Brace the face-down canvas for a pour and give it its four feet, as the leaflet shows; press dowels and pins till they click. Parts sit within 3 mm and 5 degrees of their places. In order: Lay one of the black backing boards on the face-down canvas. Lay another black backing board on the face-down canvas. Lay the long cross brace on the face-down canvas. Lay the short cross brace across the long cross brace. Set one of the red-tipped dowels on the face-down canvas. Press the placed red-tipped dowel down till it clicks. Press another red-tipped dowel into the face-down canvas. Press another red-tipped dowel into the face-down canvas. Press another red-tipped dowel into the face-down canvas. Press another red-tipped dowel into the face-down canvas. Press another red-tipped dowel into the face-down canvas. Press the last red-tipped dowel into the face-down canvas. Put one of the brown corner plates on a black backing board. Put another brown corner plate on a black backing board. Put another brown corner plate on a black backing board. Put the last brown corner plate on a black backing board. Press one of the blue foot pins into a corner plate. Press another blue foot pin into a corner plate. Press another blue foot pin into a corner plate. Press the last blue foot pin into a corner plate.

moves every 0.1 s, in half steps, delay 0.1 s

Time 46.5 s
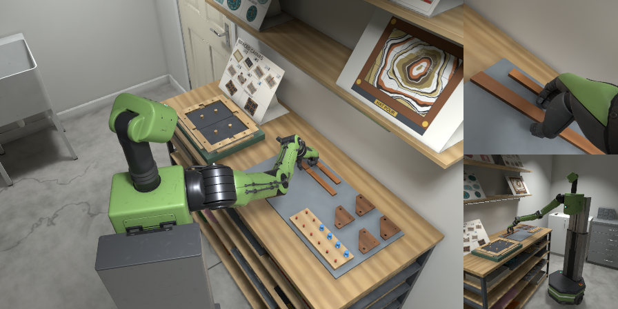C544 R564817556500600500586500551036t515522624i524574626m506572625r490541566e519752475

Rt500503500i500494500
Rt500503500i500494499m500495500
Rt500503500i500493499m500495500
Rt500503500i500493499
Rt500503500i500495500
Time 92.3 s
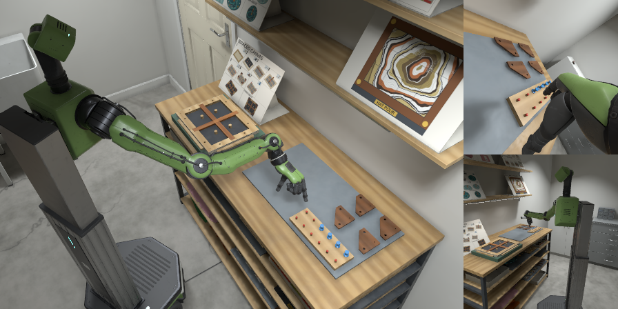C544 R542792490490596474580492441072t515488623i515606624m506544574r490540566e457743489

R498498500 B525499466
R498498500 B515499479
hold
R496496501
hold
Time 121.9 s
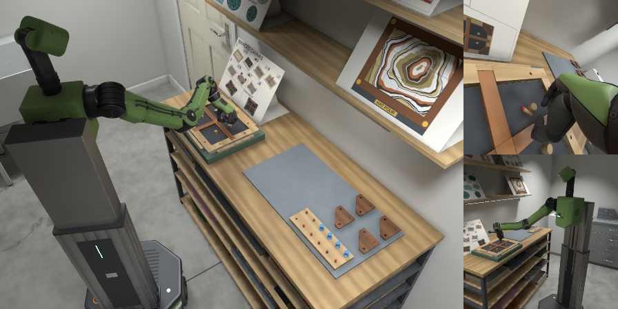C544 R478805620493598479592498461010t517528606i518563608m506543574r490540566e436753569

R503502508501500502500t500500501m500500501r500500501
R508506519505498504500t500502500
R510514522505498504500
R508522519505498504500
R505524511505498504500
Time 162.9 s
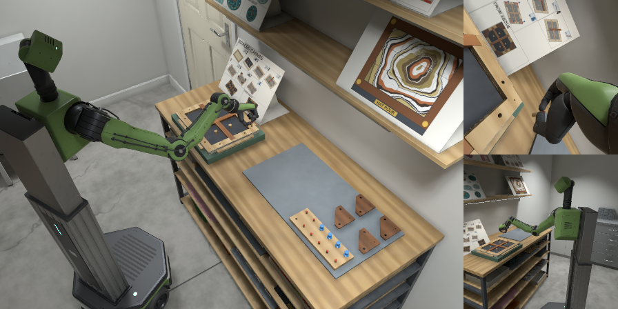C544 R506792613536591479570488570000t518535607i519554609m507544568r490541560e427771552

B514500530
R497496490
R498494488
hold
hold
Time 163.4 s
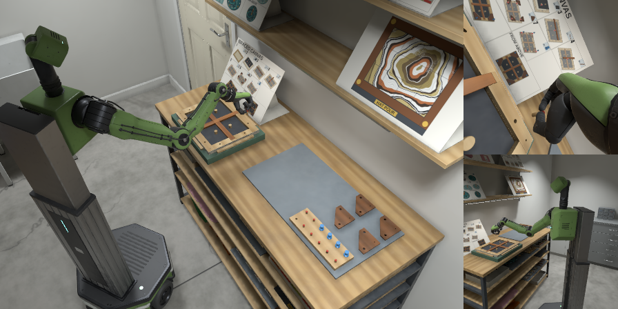C544 R504792625538591480566488574000t518535607i519554609m507544568r490541560e428771561

hold
hold
hold
hold
hold
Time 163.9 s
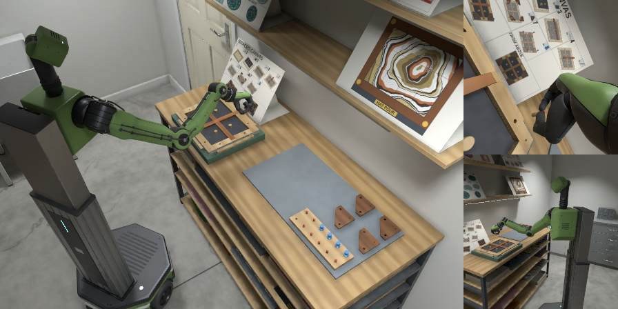C544 R504792625538591480566488574000t518535607i519554609m507544568r490541560e428771561

hold
R499518497
R500536494
R500540496500498500500
R500530500
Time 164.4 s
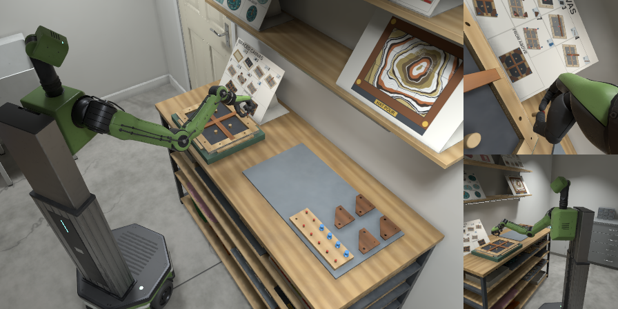C544 R504798625538591481566489574000t518535607i519554609m507544568r490541560e427773559

R498518499
R498506499
hold
hold
R500506500
R500514500
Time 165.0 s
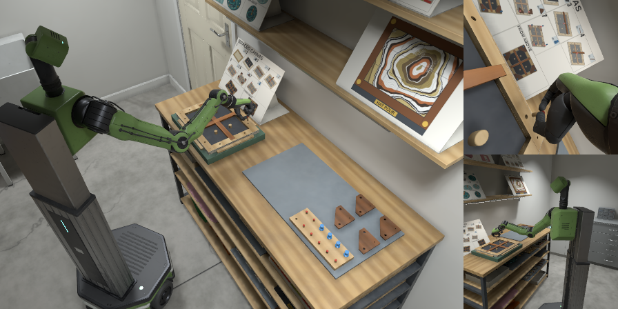C544 R504800624538591481566488575000t518535607i519554609m507544568r490541560e426774559

R500516500
R500512500500498500500
R500510500
R500508500
R500508500
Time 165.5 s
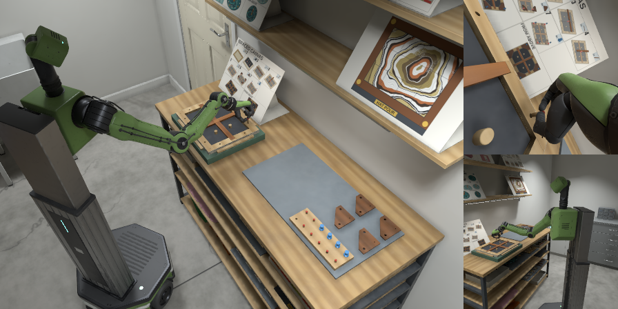C544 R504804624538591481565489575000t518535607i519554609m507544568r490541560e426775558

R498508499
hold
hold
R500502500
hold
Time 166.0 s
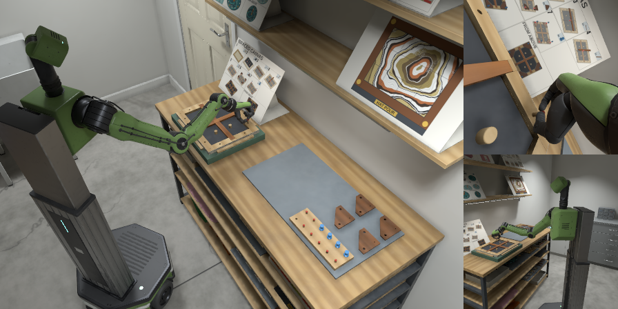C544 R504805624538591481565488575000t518535607i519554608m507544568r490541560e426775558

hold
R499504502
R499506502i501496497
Ri501495497
R502506501m500500499r500500499
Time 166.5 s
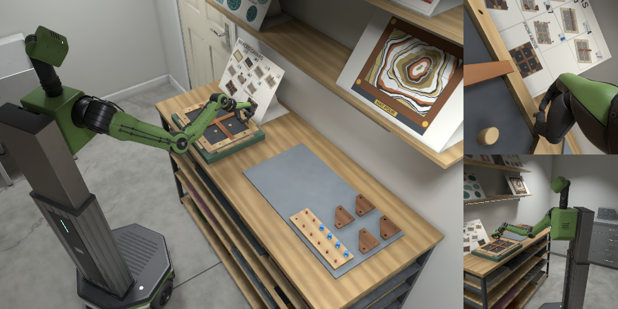C544 R504806625538591481565489575000t517535607i519554608m507544568r490541560e425775558

hold
R500504500m500500498
Ri501495497r500501499
hold
Ri501496498
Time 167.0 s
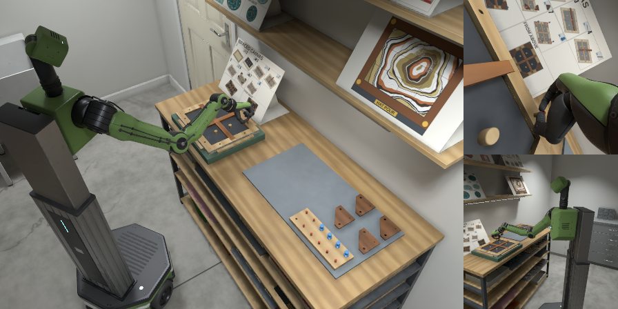C544 R504806625538591481565488575000t517535607i519553608m507544566r490542559e425775558

Rt500501500i500499500r500499500
Rt500499500i500501500r500499501
Rt500497500i500502500
Rt500496501i499504500
Rt500495501i499505500
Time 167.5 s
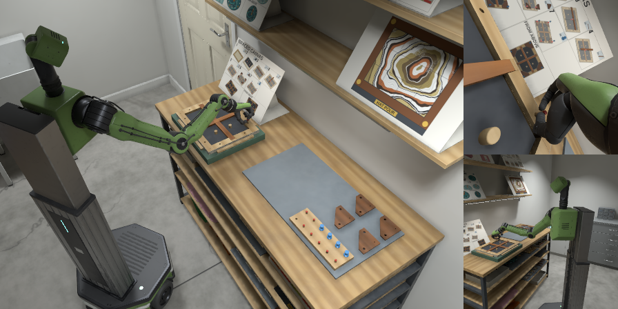C544 R504806625538591481565489575001t517533607i519555608m507544566r490541559e425775558

Rt500496500i499508500m500499504r500499503
Rt500499499m500500506r500499505
Rm499500506r500499505
Rm499500505r500500504
R500496500
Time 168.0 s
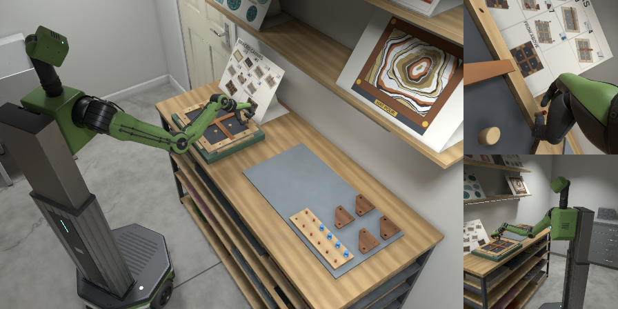C544 R504806625538591481565489575008t517530606i518563608m506544571r490540564e425775558

R500490500m500500502
R500484500
R500486500
hold
hold
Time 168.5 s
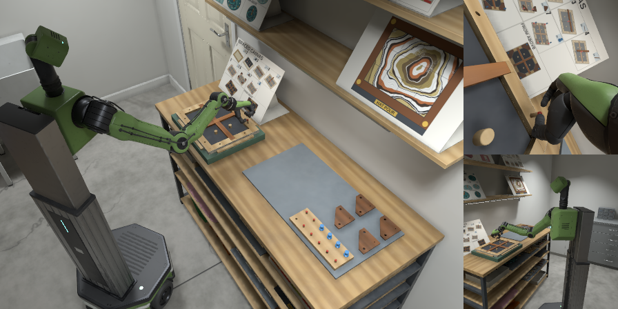C544 R504804624538591481565489575008t517530606i518564608m506544574r490540566e426775558

R500500500500498500500
hold
R498502499502502501500
R501504498505512509500
R504506495509522515500
R504506495512528518500
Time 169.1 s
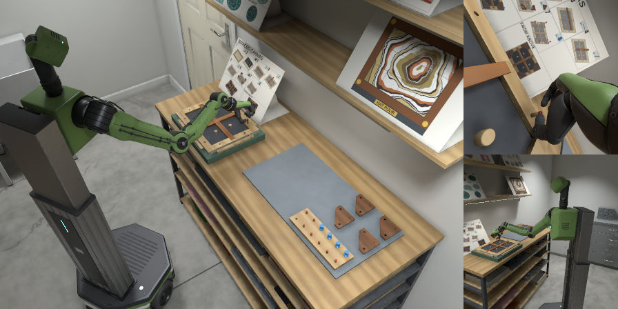C544 R504804624535592481568489573008t517530606i518564608m506544574r490540566e426774559

R502508494512528518500
R502504496507516509500
hold
hold
R500500500500500500500
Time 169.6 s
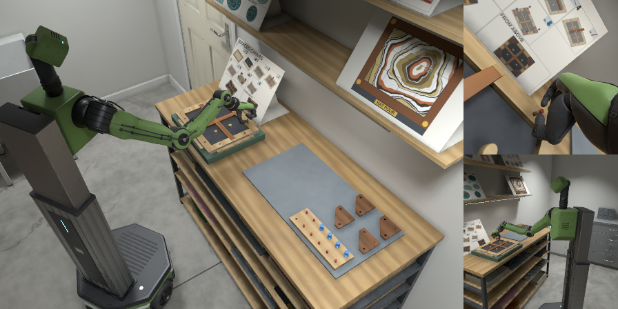C544 R504806623522596484581492559008t517530606i518564608m506544574r490540566e427772561

R500500500t500504500i500495500
Rt500505500
Ri500494500
Ri501494500
Ri501494500
Rt501501500i501494499
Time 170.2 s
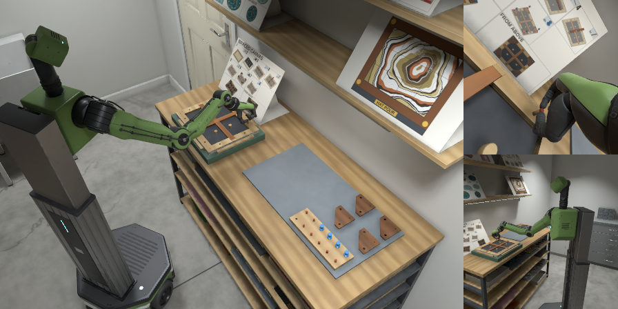C544 R504806623521596484581492559000t517535606i519557609m506544574r490540566e427772561

Rt500499499i500498498
Rt501502498i501497497m500500499r500500499
Rt501506496i501495496m500500497r500500497
Rt501507496i501494496
Rt501507497i501493497m500500497r500500497
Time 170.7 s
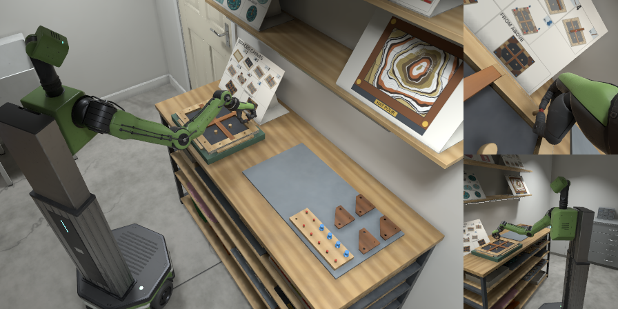C544 R504806623521596484581492559000t518535605i519554607m506544572r490541564e427772561

Rm500500497r500500497
Rm500500497
Rm500500497r500500497
Rm500500497r500501497
hold
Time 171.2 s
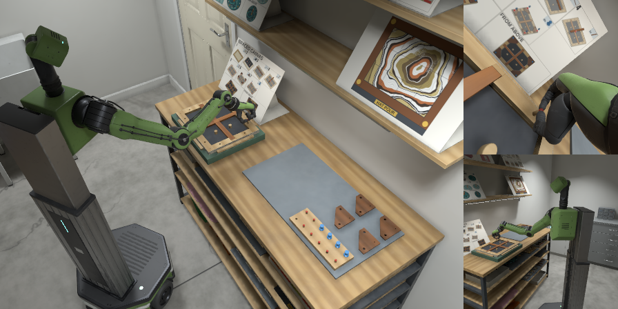C544 R504806623521596484581492559000t518536605i519554608m506544568r490541560e427772561

Rt500507497m500500497r500501498
Rt501509496i502491495r500501498
R500504496t502515492i503486491m500501498r500501499
R500508494500502500500t502518489i502482487r500501499
R500512496t503519489i500482487m500501499
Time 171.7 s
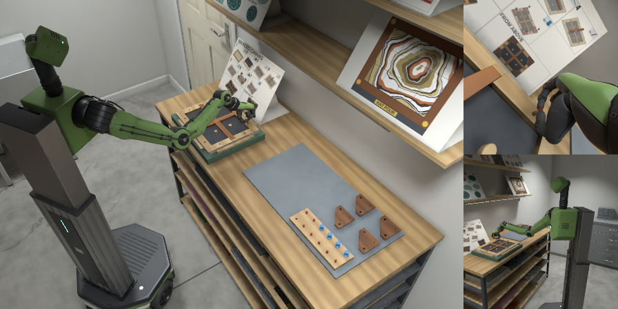C544 R505806623522596484581492558000t517536605i522554608m506544564r490542557e427772561

R500516496i503481487
R500518496m500500499
R500522496
R500524496
R500526494497500503500
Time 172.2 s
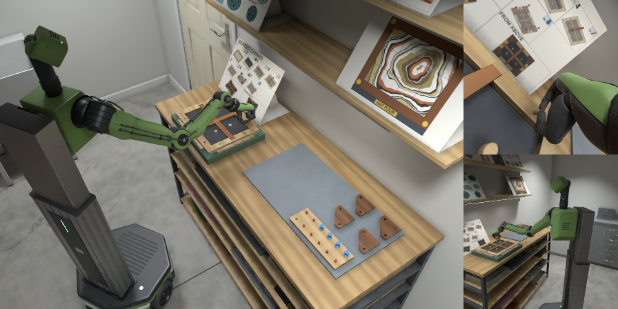C544 R505807623522596485581491558000t517537605i519554608m506545563r490543556e427772561

R500526496
R497526497497498501500
hold
hold
R499518491497502503500
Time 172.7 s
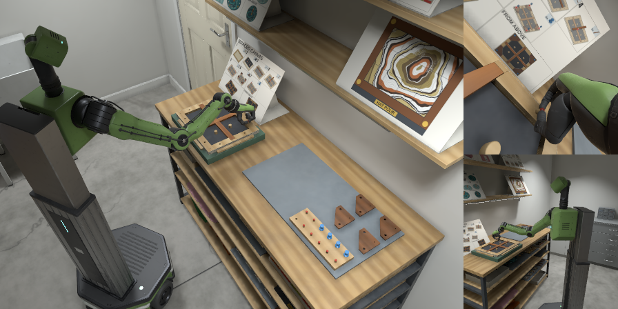C544 R504808623522596485580491559000t517537605i519554608m506545563r490543556e427772561

R500516489
R502516490
R503516493
R502516494499500502500
R502516496
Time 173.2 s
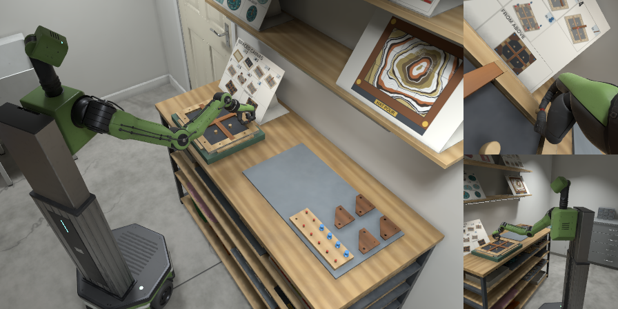C544 R505808623522596484581492558000t517537605i519554608m506545563r490543556e427772561

hold
R500516496
R500512496
R499506497
R499502497
R501500498
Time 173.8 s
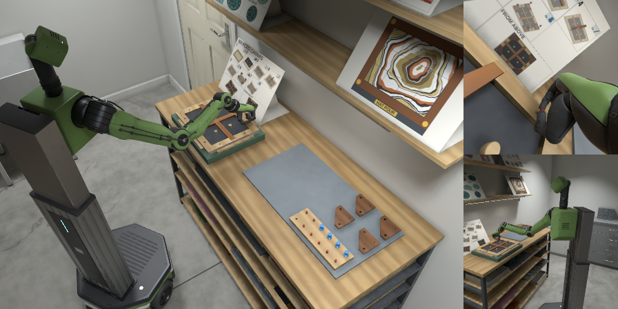C544 R504808623521596484581492558000t517537605i519554608m506545563r490543556e427772561

hold
Ri505481485
hold
hold
Rt502509495i502489493
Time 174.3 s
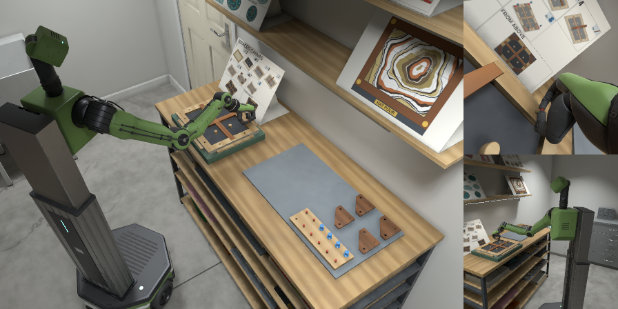C544 R505808623521596484581492558000t517537605i519554609m506545563r490543556e427772561

Rt499500500i500499500
Rt500498500i500501500
Rt499497500i498503500
Rt500496500i499504500
Rt500493501i499509499m500499503r500499502
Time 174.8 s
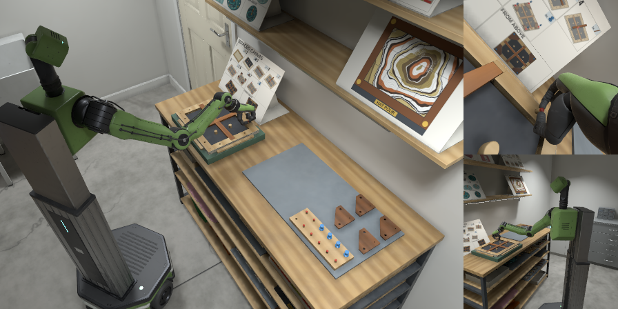C544 R505808623521596483581493558002t517534605i518557609m506545563r490543556e427772561

Rt500496501m500499507r500499505
Rt501499500i500505499m500498507r500497507
R499498502t501501500i500501500m500500506r500498506
Rm500500505r500499505
R500494500
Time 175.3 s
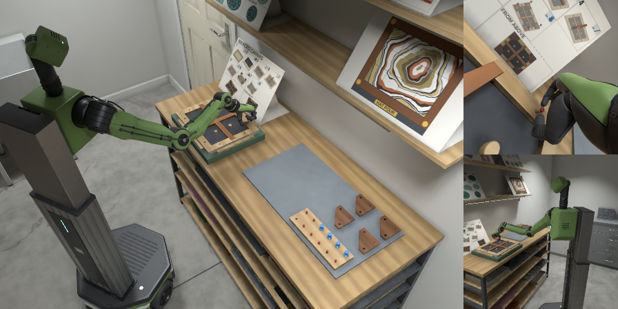C544 R505808623521596483581492558008t518530606i518564608m506543571r490540564e427772561

R498488499
R498486499m500500501
R500492500
R500498500500500500500
R500500500
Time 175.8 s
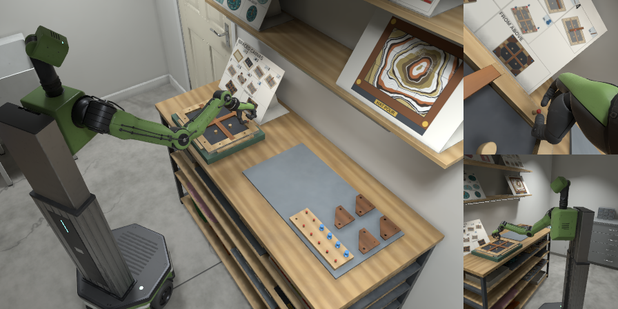C544 R504806623521596483581492558008t518531606i518564608m506543574r490540566e427772561

hold
R500494500
R500484500
R500474506498498499500
R498468514498496499500
R495472537500490500500
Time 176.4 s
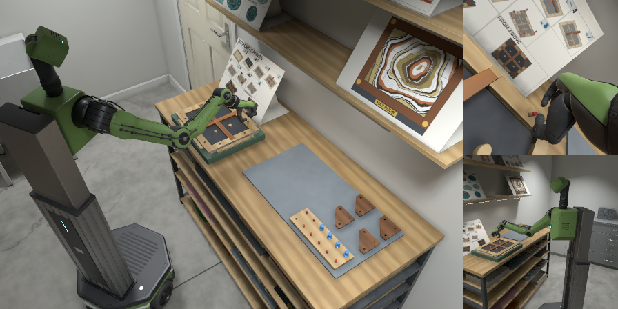C544 R504801624522596483580492559008t518531606i518564608m506543574r490540566e428770563

R493484562502484501500
R488492580502480501500
R483492586500476500500
R485490567500482500500
R491494531
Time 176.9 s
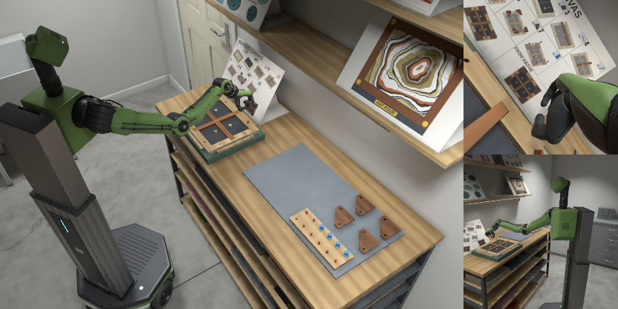C544 R502798643524596487569493572008t518531606i518564608m506543574r490540566e426762577

R498498506501498498500
hold
R500502500500500500500
hold
hold
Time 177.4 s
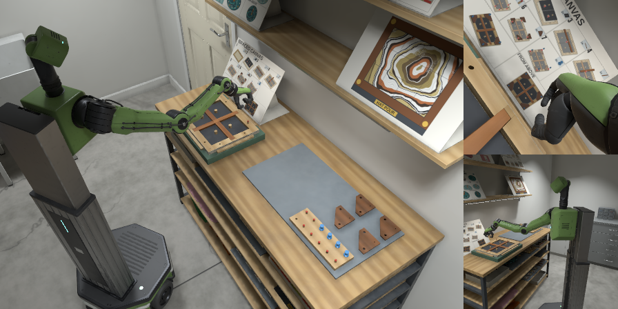C544 R501798644524596488568492573008t518531606i518564608m506543574r490540566e426762577

hold
B499500499
B495500491
B487500475
R500496496 B477501456
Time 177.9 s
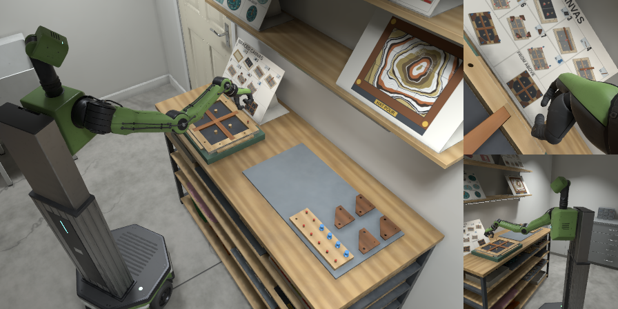C544 R503798639524596487569493572008t518531606i518564608m506543574r490540566e426762572

R500494489 B469502439
B465503430
R499498498 B464503428
B465503432
R499500504500500500500 B469503440
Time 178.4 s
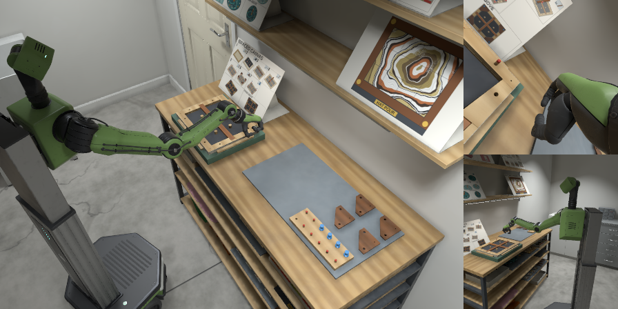C544 R511798578520596482584492554008t518531606i518564608m506543574r490540566e421762532

R500500502 B476502452
B484502470
R502502506 B494501487
R502504510 B505501491
B517501481
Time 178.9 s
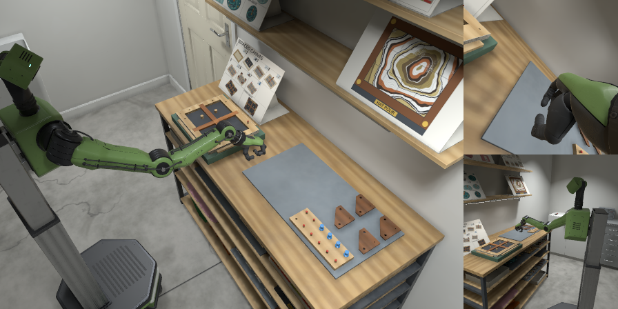C544 R510797552518596480589492544008t518531606i518564608m506543574r490540566e416762516

R504504500 B528500466
R504502494 B538500452
B545499441
B550498432
R500502500 B554497427
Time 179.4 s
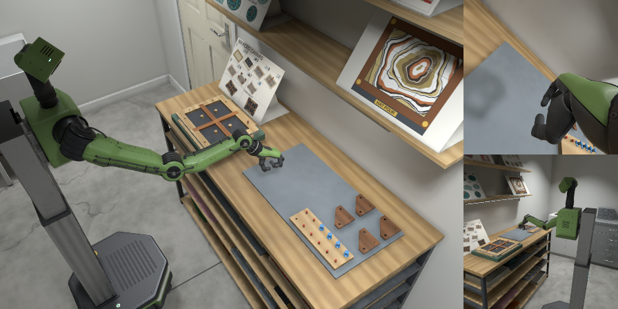C544 R531797525514596477596492526008t518531606i518564608m506543574r490540566e432762507

B555497427
R502502498 B553497429
B550498433
B544498441
B536499450
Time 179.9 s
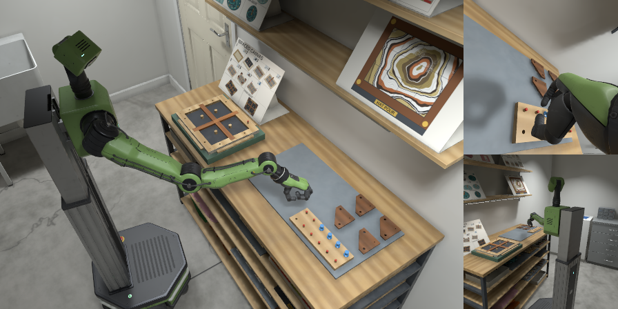C544 R548798487508596474600493504008t518531606i518564608m506543574r490540566e446762495

B527499462
R496496502 B516500477
R496496502
R496496505
hold
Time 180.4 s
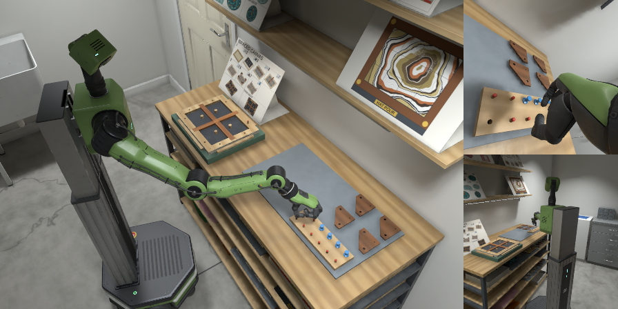C544 R551798470506596474600492494008t518531606i518564608m506543574r490540566e452762486

hold
hold
hold
hold
hold
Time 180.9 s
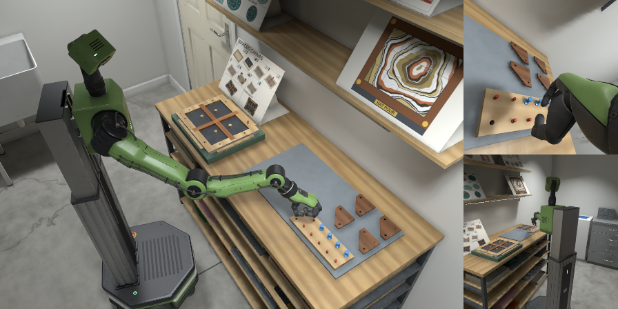C544 R552798471506596474600492494008t518531606i518564608m506543574r490540566e452762487

hold
hold
R497524504500498500500
R495548507
R497558506500496500500
R502556504
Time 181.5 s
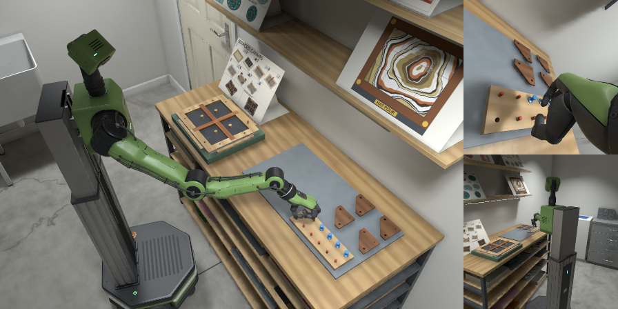C544 R551804472506596474600493495008t518531606i518564608m506543574r490540566e451764487

R501548502500498500500
R498536501500498500500
R498526501
R498518501
R500512500499498498500
